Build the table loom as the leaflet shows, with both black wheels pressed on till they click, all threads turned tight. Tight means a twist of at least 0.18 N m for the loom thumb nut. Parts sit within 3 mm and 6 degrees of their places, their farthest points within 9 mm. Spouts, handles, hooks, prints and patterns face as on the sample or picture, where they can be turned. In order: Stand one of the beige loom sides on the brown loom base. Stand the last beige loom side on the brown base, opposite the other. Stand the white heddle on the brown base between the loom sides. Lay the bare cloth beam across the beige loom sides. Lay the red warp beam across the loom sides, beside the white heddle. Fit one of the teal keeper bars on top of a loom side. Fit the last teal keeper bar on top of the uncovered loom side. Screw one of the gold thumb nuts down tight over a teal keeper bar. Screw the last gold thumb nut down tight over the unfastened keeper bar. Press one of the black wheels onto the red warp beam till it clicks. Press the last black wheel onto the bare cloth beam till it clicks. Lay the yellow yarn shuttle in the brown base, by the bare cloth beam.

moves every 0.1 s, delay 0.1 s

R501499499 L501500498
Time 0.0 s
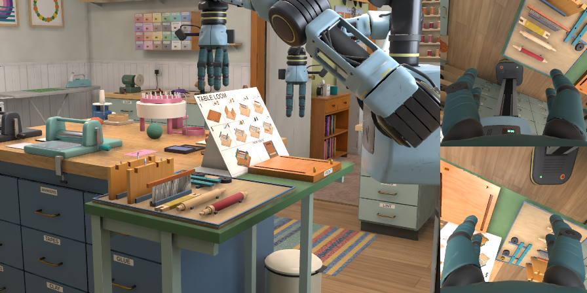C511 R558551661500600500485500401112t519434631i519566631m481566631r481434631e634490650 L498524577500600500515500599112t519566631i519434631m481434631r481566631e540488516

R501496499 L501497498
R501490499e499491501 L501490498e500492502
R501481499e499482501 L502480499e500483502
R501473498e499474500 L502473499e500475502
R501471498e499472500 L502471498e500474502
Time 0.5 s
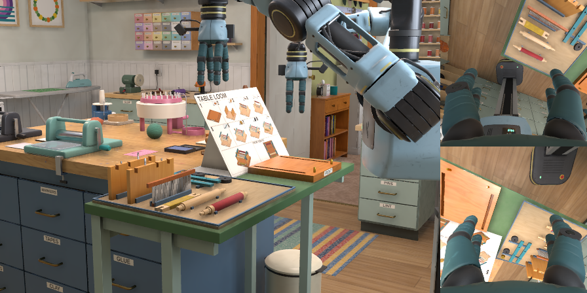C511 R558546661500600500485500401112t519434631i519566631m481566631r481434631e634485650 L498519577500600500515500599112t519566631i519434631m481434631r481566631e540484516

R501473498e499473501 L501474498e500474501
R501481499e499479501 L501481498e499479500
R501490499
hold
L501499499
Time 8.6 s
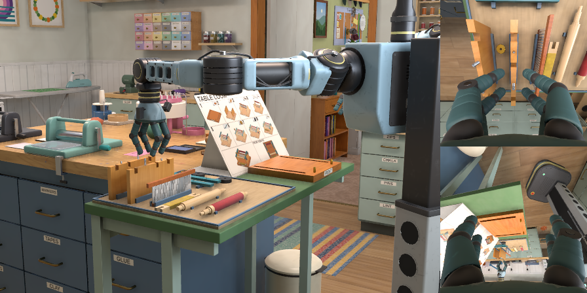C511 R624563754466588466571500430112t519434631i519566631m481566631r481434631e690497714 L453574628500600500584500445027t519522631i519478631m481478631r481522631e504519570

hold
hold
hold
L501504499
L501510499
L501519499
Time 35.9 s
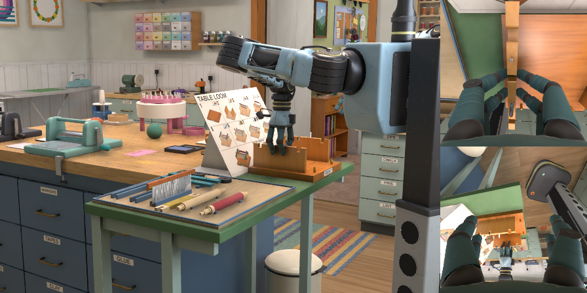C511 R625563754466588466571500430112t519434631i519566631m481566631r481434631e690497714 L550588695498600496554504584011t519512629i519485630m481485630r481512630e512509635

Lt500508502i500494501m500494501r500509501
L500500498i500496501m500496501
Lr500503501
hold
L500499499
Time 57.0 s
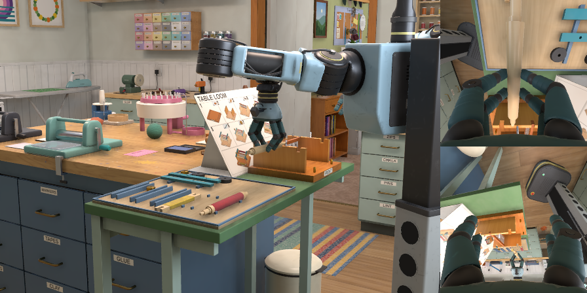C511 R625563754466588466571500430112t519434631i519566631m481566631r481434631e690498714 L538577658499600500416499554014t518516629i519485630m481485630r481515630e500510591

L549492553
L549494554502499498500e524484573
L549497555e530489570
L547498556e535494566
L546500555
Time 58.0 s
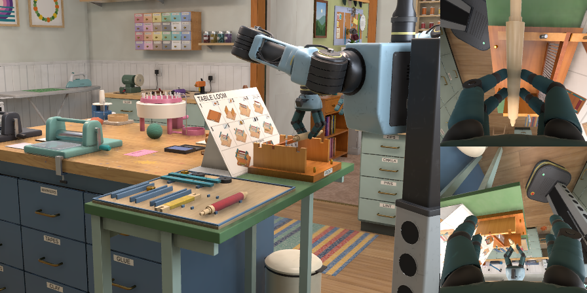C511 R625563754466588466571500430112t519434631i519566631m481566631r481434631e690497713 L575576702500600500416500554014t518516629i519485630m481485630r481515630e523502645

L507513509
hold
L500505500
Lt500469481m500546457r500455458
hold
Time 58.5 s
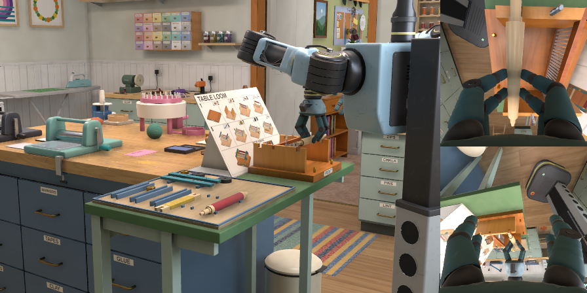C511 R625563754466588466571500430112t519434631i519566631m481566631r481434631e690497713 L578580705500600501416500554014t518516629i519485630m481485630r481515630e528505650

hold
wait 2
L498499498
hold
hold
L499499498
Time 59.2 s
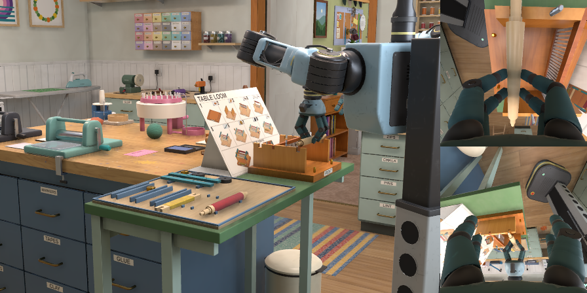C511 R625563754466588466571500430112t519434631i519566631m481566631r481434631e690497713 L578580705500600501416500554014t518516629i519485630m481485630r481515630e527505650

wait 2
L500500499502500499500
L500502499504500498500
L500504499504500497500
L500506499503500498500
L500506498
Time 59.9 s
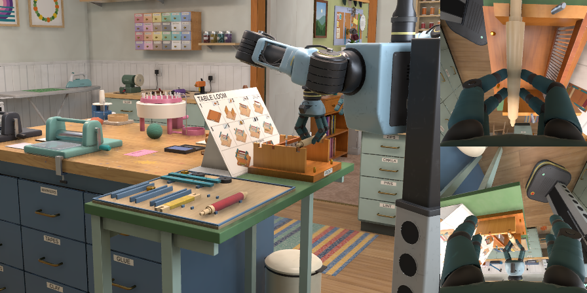C511 R625563754466588466571500430112t519434631i519566631m481566631r481434631e690497713 L578581705503600505416500554014t518516629i519485630m481485630r481515630e526506649

L499505497502500499500
L499504497501500500500
L499505497499500500500
L499506498498500501500
L500506499497500502500t501469482m500546456
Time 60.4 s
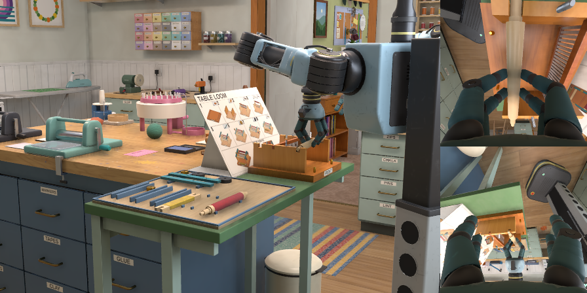C511 R625563754466588466571500430112t519434631i519566631m481566631r481434631e690497713 L578583705503600506416500554014t518516629i519485630m481485630r481515630e525507648

L501505500497500502500
hold
hold
hold
Lt500473486i500542466m500542465r500458466
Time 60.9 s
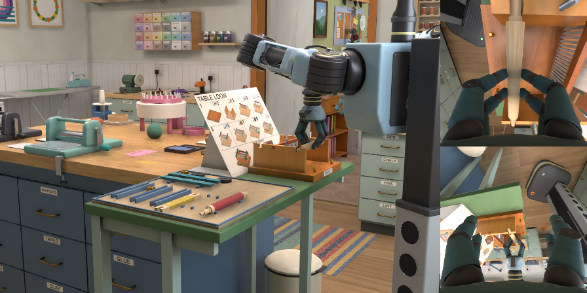C511 R625563754466588466571500430112t519434631i519566631m481566631r481434631e690497713 L578585705501600502416500554014t519516629i519486630m481485630r481516630e527508650

Lt500488495i500521489m500521489r500479489
Lt500501500i500499500m500499500r500501500
Lt500503500i500497500m500497500r500503500
Lt500504500i500496500m500496500r500504500
Lt500507500i500492500m500492500r500506500
Lt500507502i500492501m500492501r500507501
Lt500504502m500494501r500505501
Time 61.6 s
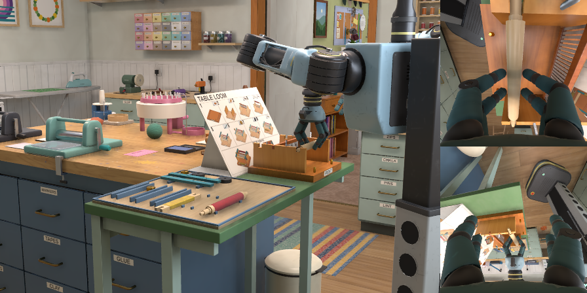C511 R625563754466588466571500430112t519434631i519566631m481566631r481434631e690497714 L578585705501600502416500554028t519523629i519479630m481479630r481522630e527508650

hold
hold
L499498499
L499493499
L500485498t500502500i500498500m500498500r500502500
L499474497
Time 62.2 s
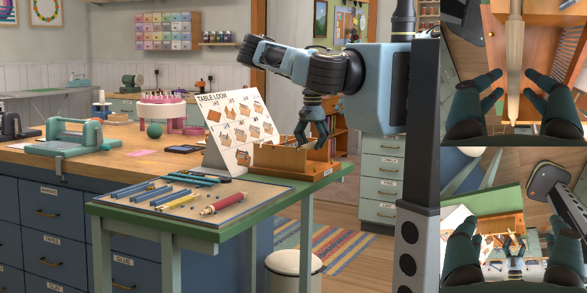C511 R625563754466588466571500430112t519434631i519566631m481566631r481434631e690497713 L578585705501600502416500554034t519525631i519475631m481475631r481525631e527508650

L496464495
L484464485
L469471474
L457485464e466489461
L450498458499500501500
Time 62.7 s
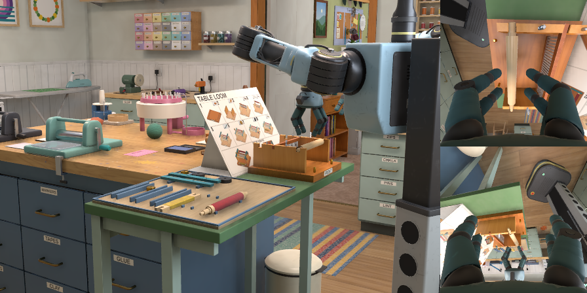C511 R625563754466588466571500430112t519434631i519566631m481566631r481434631e690497714 L572571700501600503416500554038t519527631i519473631m481473631r481527631e519501640

L448508455
L448514455
L449516454
L449517453
L450516452
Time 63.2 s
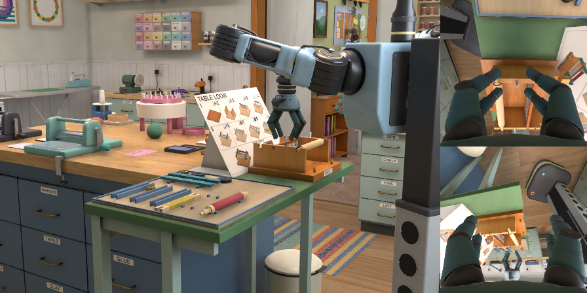C511 R625563754466588466571500430112t519434631i519566631m481566631r481434631e690497714 L552574684501600503416499554038t519527631i519473631m481473631r481527631e507502623

L451516451
L452516451
L453516449
L455515448
L457514446
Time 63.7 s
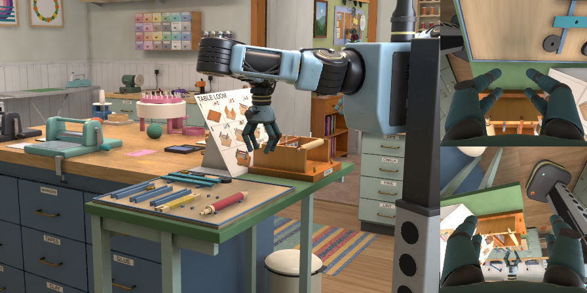C511 R625563754466588466571500430112t519434631i519566631m481566631r481434631e690497714 L531581664501600503416499554038t519527631i519473631m481473631r481527631e499511594

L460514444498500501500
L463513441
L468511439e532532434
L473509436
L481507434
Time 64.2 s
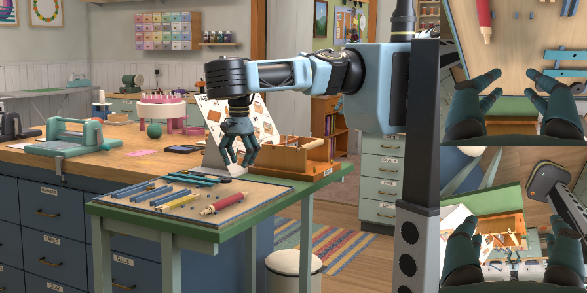C511 R625563753466588466571500430112t519434631i519566631m481566631r481434631e690497714 L514586641501600502416500554038t519527631i519473631m481473631r481527631e507523564

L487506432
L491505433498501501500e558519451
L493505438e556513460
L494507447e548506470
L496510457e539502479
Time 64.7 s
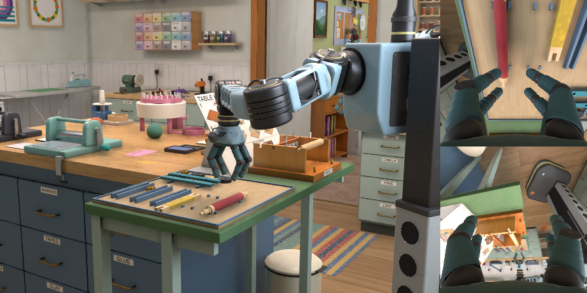C511 R625563753466588466571500430112t519434631i519566631m481566631r481434631e690498714 L507589614500600502416499554038t519527631i519473631m481473631r481527631e530534540

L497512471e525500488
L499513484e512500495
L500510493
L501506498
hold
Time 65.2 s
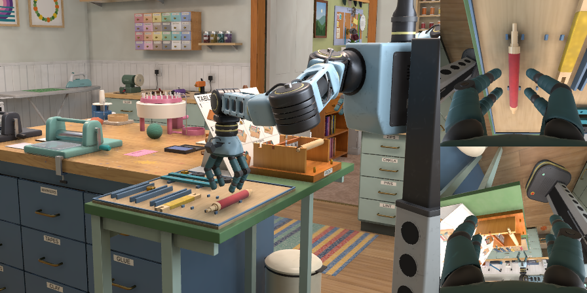C511 R625563753466588466571500430112t519434631i519566631m481566631r481434631e690498714 L506594603500600500416500555038t519527631i519473631m481473631r481527631e541535534

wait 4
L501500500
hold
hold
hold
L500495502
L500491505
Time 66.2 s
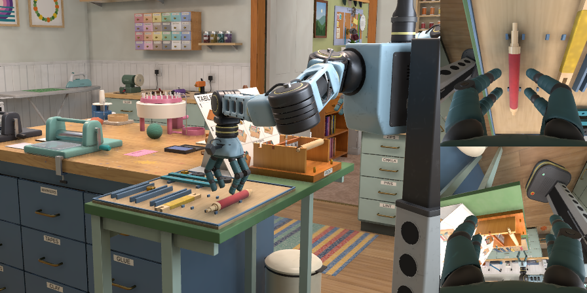C511 R625563753466588466571500430112t519434631i519566631m481566631r481434631e690498714 L506594603500600500416500554038t519527631i519473631m481473631r481527631e540535534

L504491509
L508496511
L508503508
L505508504
hold
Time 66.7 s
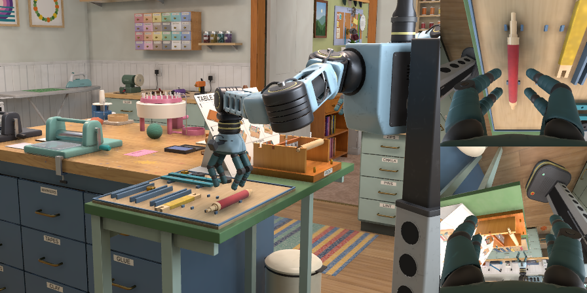C511 R625563754466588466571500430112t519434631i519566631m481566631r481434631e690498714 L508593607500600500416500555038t519527631i519473631m481473631r481527631e537534536

hold
L501501499
hold
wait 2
L500506499e500503501
L500512499e499502501
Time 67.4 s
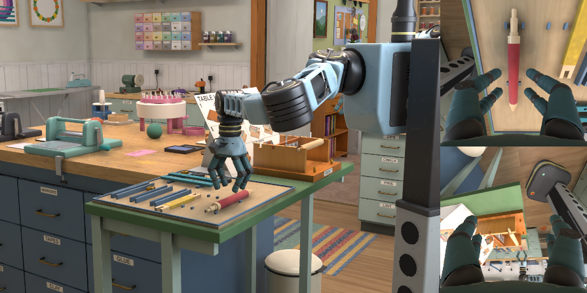C511 R625563753466588466571500430112t519434631i519566631m481566631r481434631e690498714 L508594607500600500416500554038t519527631i519473631m481473631r481527631e537534536

L501519499e497500502
L501523499e494495502
L501521499e493493502
L501517499t500494500i500506500m500506500r500494500e491491504
L501510499t500488500i500512500m500512500r500488500
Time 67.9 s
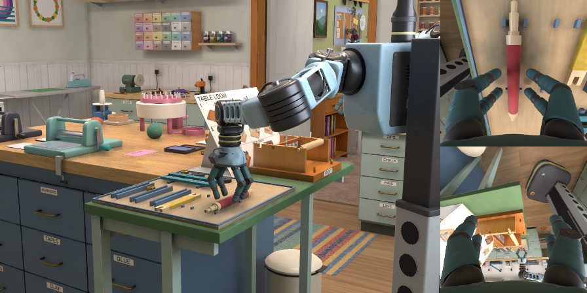C511 R625563753466588466571500430112t519434631i519566631m481566631r481434631e690498714 L508602607500600500416500554038t519527631i519473631m481473631r481527631e536533537

L501505499t500488500i500512500m500512500
Lt500489500i500511500m500511500r500489500
Lt499490496i500515494m500515494r500486495
Lt499477487i500536478m500535479r500466479
Lt500466475i500549457m500548458r500453459
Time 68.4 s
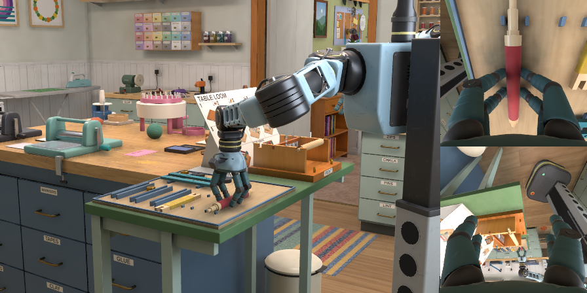C511 R625563753466588466571500430112t519434631i519566631m481566631r481434631e690498714 L508604607500600500416500555017t519516632i519483632m481483632r481517632e534531537

Lt500464474i500549454m500549454r500452455
Lt500465476m500548455r500453457
hold
Lt500466477
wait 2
L501494501500504500500
L502487505500509500500
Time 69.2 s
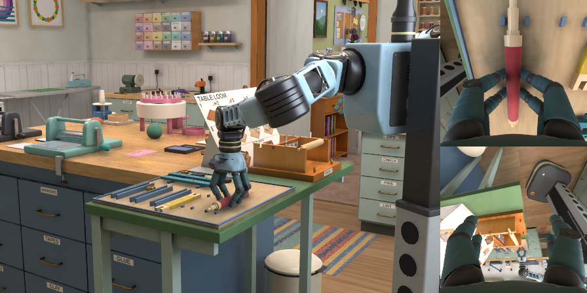C511 R625563753466588466571500430112t519434631i519566631m481566631r481434631e690498714 L508604607500600500416500555013t519514629i519485631m481485631r481514630e534531537

L504483515500514500500
L505481526500517500500
L506482535500527500500e466496523
L507483541500537500500e461495529
L509483547500545500500e455490540
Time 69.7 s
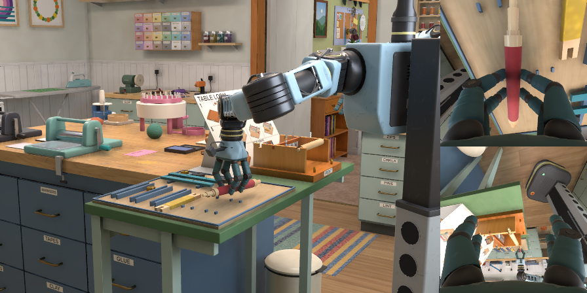C511 R625563753466588466571500430112t519434631i519566631m481566631r481434631e690498714 L510597618500600500438500579013t519514629i519485631m481485631r481514630e524530544

L511482554500548500500e451485550
L513480560500548500500e451481560
L514480564500548500500
L515480565500547500500
L517480565500547500500
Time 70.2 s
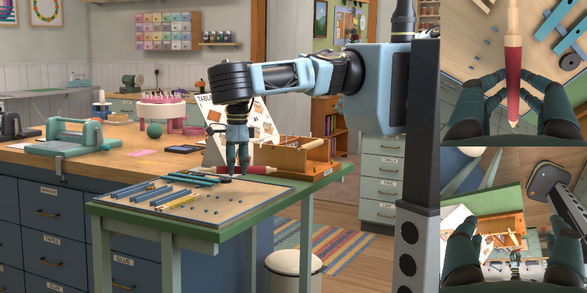C511 R625563754466588466571500430112t519434631i519566631m481566631r481434631e690498714 L515589643499600499504501600013t519514629i519485631m481485631r481514630e504522569

L520481565501546499500e481471576
L521481565501546499500e489472576
L522482565501546499500
L524483565501546499500
L526484564501545499500
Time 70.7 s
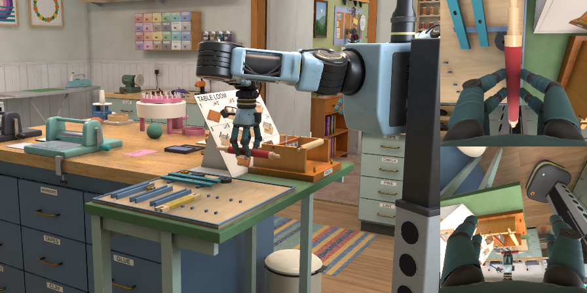C511 R625563754466588466571500430112t519434631i519566631m481566631r481434631e690497714 L523582671499600498567502574013t519514629i519485631m481485631r481514630e500511601

L527485564501544500500
L529486563501544500500t500467478m500548454
L530487562501543499500
L531488561501543499500
L531488561501543499500e535499558
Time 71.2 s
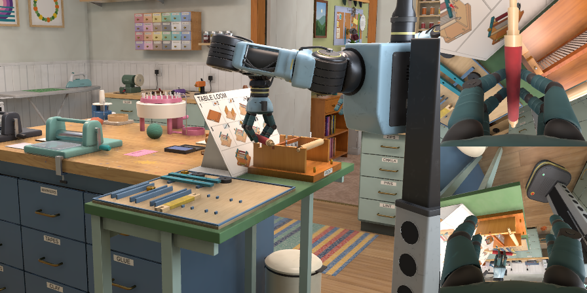C511 R625563754466588466571500430112t519434631i519566631m481566631r481434631e690497713 L534577695499600498597502525013t519514629i519485631m481485631r481515630e506508623

L530489558501545499500
L528491554501545499500
L525495548501540499500
L521500541501533500500
L516509531501523500500
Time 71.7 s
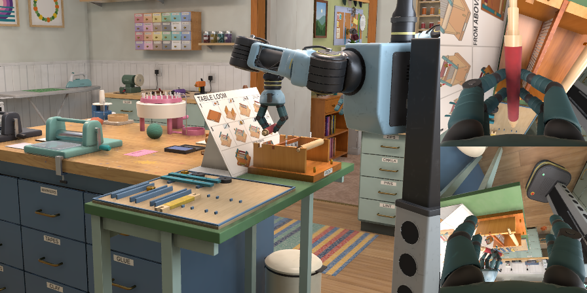C511 R625563754466588466571500430112t519434631i519566631m481566631r481434631e690497713 L547573719499600497593500463013t519514629i519485631m481485631r481515630e522509646

L510516521501515500500
L505519511501509500500
L500517504501506500500
L499511500
hold
